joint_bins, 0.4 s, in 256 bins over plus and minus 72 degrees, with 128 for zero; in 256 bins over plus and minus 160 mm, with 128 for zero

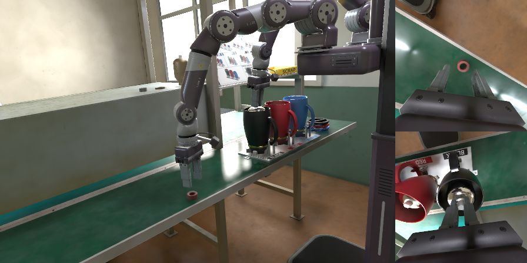R joints -53 37 37 78 -21 23 72, 347 143 980, 17 -1 -99, 0 100 -1, 18. L joints 64 86 1 71 0 22 -44, 260 596 814, 0 0 -100, -34 94 0, 53. Torso joints 868. Base. Camera -418 1100 1197, 75 -61 -25, -64 -76 -9

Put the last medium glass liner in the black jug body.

128 135 130 123 124 125 132 35 128 128 128 128 128 128 128 145 128 128 128 128
